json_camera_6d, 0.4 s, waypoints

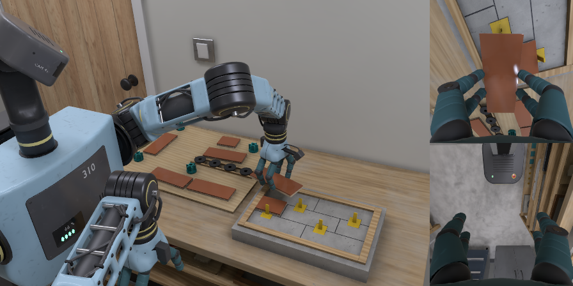R -117 266 776, 7 85 52, 47 -48 74, 112, tips 19 -66 131, 19 66 131, -19 66 131, -19 -66 131. L 175 102 1214, 7 85 52, -71 41 -57, 52, tips 19 34 130, 19 -35 131, -19 -34 131, -19 34 131. Base. Camera 832, -7 -85 -52
{"right": {"position": [-0.117, 0.266, 0.776], "rotation": [-0.878, -0.195, 0.438, 0.475, -0.482, 0.736], "gripper": 0.112, "thumb": [0.019, -0.066, 0.131], "index": [0.019, 0.066, 0.131], "middle": [-0.019, 0.066, 0.131], "ring": [-0.019, -0.066, 0.131]}, "left": {"position": [0.175, 0.102, 1.214], "rotation": [0.697, 0.335, -0.634, -0.714, 0.409, -0.569], "gripper": 0.052, "thumb": [0.019, 0.034, 0.130], "index": [0.019, -0.035, 0.131], "middle": [-0.019, -0.034, 0.131], "ring": [-0.019, 0.034, 0.131]}, "base": [0.000, 0.000, 0.000]}

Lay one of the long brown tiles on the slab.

{"right": {"position": [-0.117, 0.266, 0.776], "rotation": [-0.878, -0.196, 0.438, 0.475, -0.483, 0.736], "gripper": 0.112, "thumb": [0.019, -0.066, 0.131], "index": [0.019, 0.066, 0.131], "middle": [-0.019, 0.066, 0.131], "ring": [-0.019, -0.066, 0.131]}, "left": {"position": [0.243, 0.145, 1.135], "rotation": [0.875, 0.195, -0.442, -0.478, 0.487, -0.731], "gripper": 0.037, "thumb": [0.019, 0.018, 0.127], "index": [0.019, -0.009, 0.125], "middle": [-0.019, -0.009, 0.124], "ring": [-0.019, 0.009, 0.125]}, "base": [0.000, 0.000, -0.001]}
